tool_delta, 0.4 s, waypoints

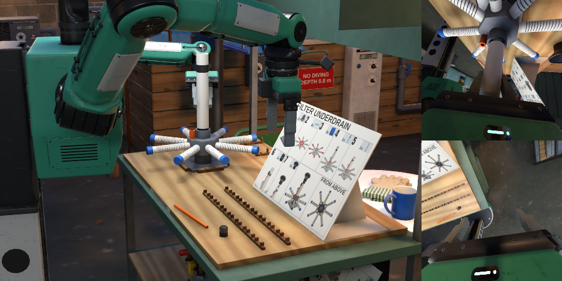R 141 343 1230, 0 100 0, 19 0 -98, 110. L -30 463 2027, 3 68 -73, 100 1 6, 39. Base. Camera 698, 0 28 96, 100 1 0

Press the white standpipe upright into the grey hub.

R500500500500500500500 L512500511500500500461 B500500500
